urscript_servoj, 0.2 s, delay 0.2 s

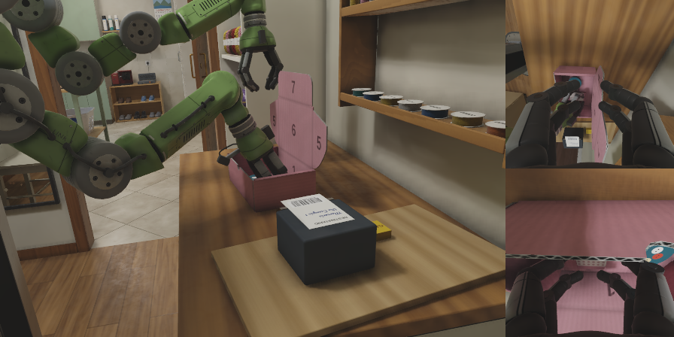R joints -26 -2 33 82 130 111 76, 559 -37 869, 44 -6 -90, 1 100 -6, 56, tips 18 -34 147, 18 37 147, -18 19 143, -18 -18 143. L joints -2 26 81 9 125 152 -58, 601 149 1081, 2 -14 -99, 100 1 1, 29, tips 18 23 147, 18 -22 147, -18 -23 147, -18 23 147. Torso joints 714. Base. Camera 257 -815 1193, 28 90 -32, 95 -32 -6
servoj([-0.4467, -0.0335, 0.5772, 1.4373, 2.2646, 1.9363, 1.3341]) # right
rq_move(142) # right
set_thumb([0.018, -0.034, 0.147]) # right
set_index([0.018, 0.037, 0.147]) # right
set_middle([-0.018, 0.019, 0.143]) # right
set_ring([-0.018, -0.018, 0.143]) # right
servoj([-0.0266, 0.4507, 1.4083, 0.1642, 2.1813, 2.6581, -1.0156]) # left
rq_move(195) # left
set_thumb([0.018, 0.023, 0.147]) # left
set_index([0.018, -0.022, 0.147]) # left
set_middle([-0.018, -0.023, 0.147]) # left
set_ring([-0.018, 0.023, 0.147]) # left
set_torso([0.714])
set_base([0.000, 0.000, 0.0000])

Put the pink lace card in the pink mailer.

rq_move(114) # right
set_thumb([0.018, -0.037, 0.147]) # right
set_index([0.018, 0.048, 0.147]) # right
set_middle([-0.018, 0.036, 0.146]) # right
set_ring([-0.018, -0.037, 0.147]) # right
set_ring([-0.018, 0.022, 0.147]) # left
set_base([0.000, 0.000, -0.0002])
